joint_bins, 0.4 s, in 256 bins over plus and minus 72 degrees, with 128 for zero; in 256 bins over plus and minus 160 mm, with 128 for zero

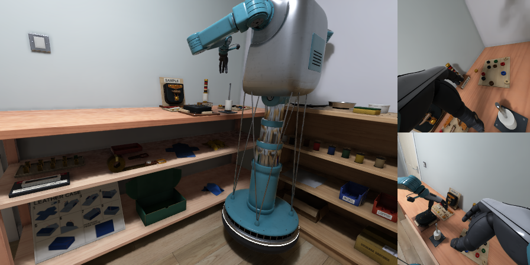R joints 68 105 -32 127 130 -67 26, 298 -299 1324, -12 48 -87, 97 24 0, 32, tips 15 14 125, 15 79 125, 6 44 74. L joints 70 21 -70 114 46 -76 54, 430 -45 1112, -2 -16 -99, -82 56 -8, 96, tips 15 12 123, 21 -106 124, 4 -106 125. Torso joints 421. Base. Camera -470 998 996, 71 -66 -24, -67 -74 5

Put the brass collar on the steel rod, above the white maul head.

128 128 128 128 128 128 128 85 128 128 128 128 128 128 128 128 128 133 116 125 128 132 116 118 255 128 128 128 128 128 128 128 128 128 128 128 128 128
